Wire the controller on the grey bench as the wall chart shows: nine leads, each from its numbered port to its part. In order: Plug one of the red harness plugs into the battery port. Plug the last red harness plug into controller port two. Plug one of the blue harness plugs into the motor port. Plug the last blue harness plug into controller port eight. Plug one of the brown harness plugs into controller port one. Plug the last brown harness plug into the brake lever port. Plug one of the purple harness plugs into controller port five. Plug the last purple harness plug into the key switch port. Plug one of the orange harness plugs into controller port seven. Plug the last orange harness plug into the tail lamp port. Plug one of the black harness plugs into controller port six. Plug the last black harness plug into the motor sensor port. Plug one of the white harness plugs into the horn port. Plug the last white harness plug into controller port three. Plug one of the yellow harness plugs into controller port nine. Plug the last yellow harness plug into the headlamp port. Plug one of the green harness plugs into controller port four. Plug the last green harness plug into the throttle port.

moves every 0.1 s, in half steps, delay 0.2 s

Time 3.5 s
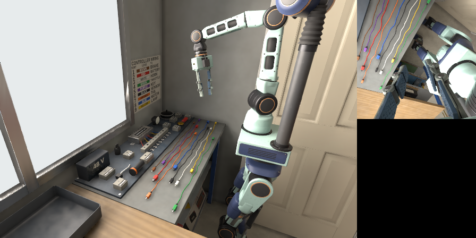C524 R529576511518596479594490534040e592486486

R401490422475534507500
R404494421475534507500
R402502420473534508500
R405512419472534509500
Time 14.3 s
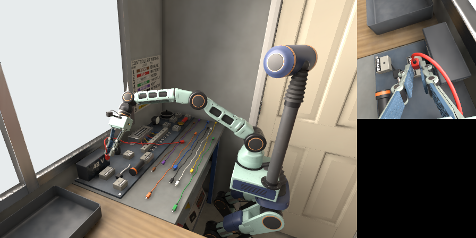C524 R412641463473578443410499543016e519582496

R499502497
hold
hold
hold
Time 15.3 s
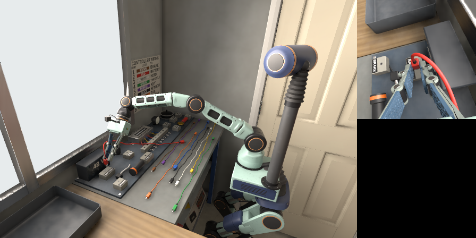C524 R410646460474577442409500541016e517586495

R494518491500500500500
R496514495
R498512499
R498512499
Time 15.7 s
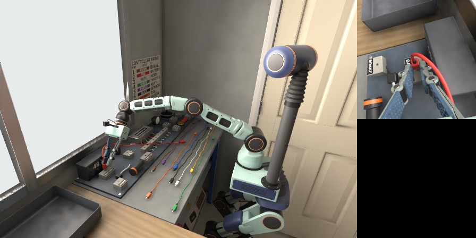C524 R409651458475578442408500540016e515590494

hold
hold
R498508499
R498512499
R498522499
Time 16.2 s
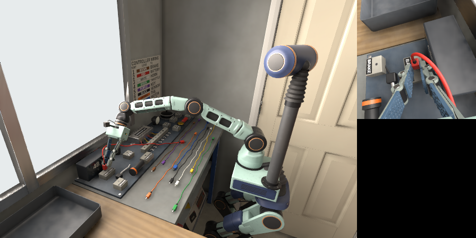C524 R409651458474577442408500540016e515590494

R498528499
R498530499
R498532499
hold
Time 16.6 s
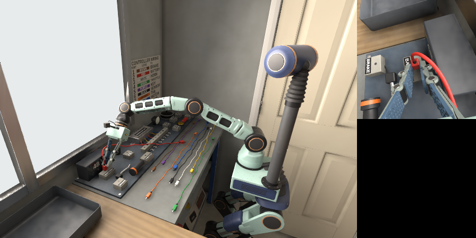C524 R409653458474576441408500540016e515590495

R498516499
R498504499
R498500499
R498498499
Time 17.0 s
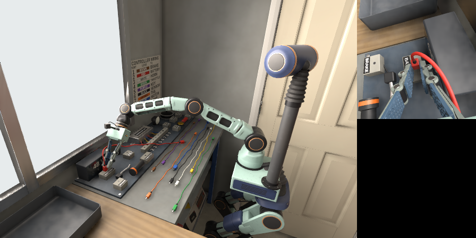C524 R409654458474576441408499540016e515590495

hold
hold
R498500499500500500510
hold
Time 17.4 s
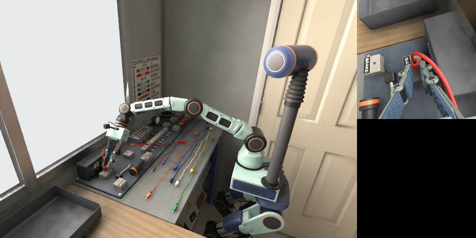C524 R409654458475577442408500540016e515590495

hold
hold
R504488508
R511468520e510478502
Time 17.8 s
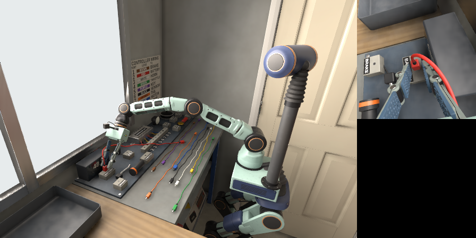C524 R409654458474577442408500540026e514590494

R519440533
R526420540501500498500
R537408555506502495514
R552406568511504491500
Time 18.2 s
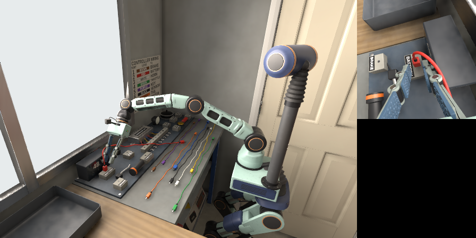C524 R412644463474577442409500541026e518584496

R566420577515506486500
R576436587520508482500
R582454589525506478500
R586468589528506478500
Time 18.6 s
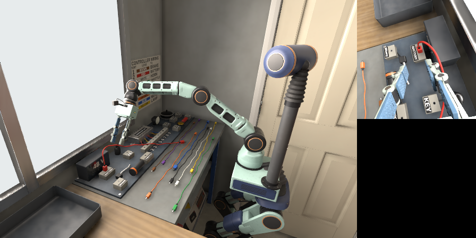C524 R424626479478584450411503545040e527571499

R590482592532506476500
R593490591533504474500
R592498588535504474500
R590502587538504473500
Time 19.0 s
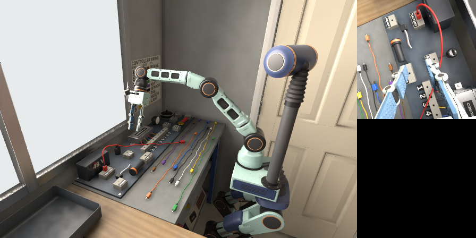C524 R441619496488594467413507550040e534564498

R590508587542506471500
R589518586543506469500
R585532584547504467500e510488465
R580546578550504467500
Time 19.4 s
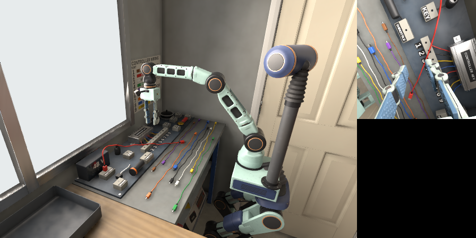C524 R461619515506600493417509555040e541558495

R573564570553506466500
R565580565554506467500
R553590554553506469500
R539596542548504473500
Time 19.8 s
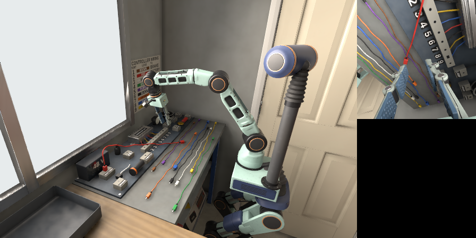C524 R479628531530592527422507562040e542556488

R527586528536504479500
R517566517526502484500
R509540508516500491500
R503516502507500497500
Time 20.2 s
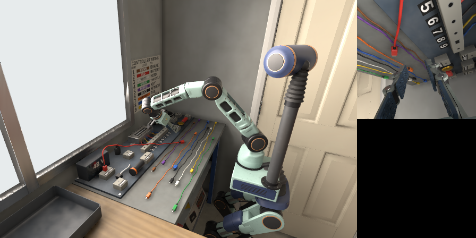C524 R488647541548570553425501566040e533563482

R500504500
hold
hold
hold
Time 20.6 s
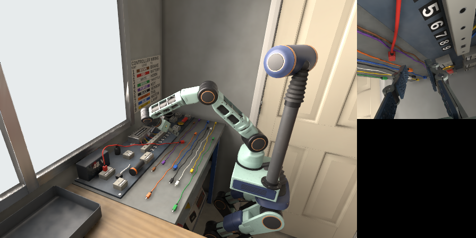C524 R489652542551564557426500567040e529567480

R508488491500516500500
R520478482498532499500
R531496470498542499500
R539518461500546500500
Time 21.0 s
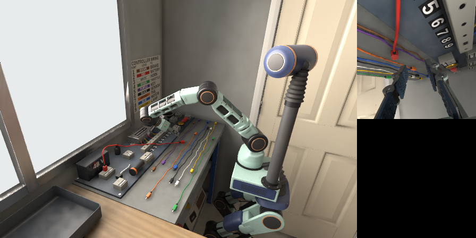C524 R491651541555564553431500572040e529567481

R532530471500536500500
R520530489498524499500
R510520500
hold
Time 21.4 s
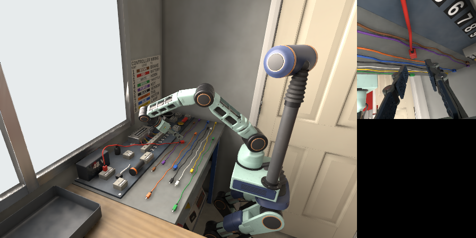C524 R498655534568565534456500590040e525572484

R501498498500500500500
hold
hold
hold
R507508507502504497486
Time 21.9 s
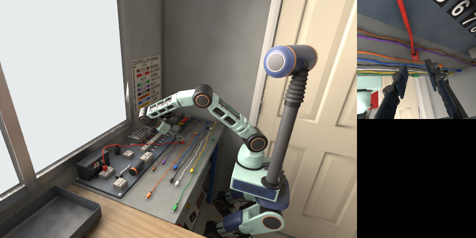C524 R498656534569564533457500590040e524572484

R515518510503506495500
R513526509
R508526503
R502520501
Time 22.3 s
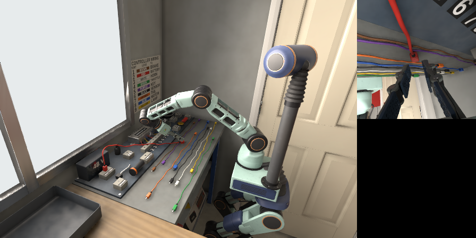C524 R500658536571562532459500591026e523574485

R500514500
hold
R500502500
R500500500500500500474
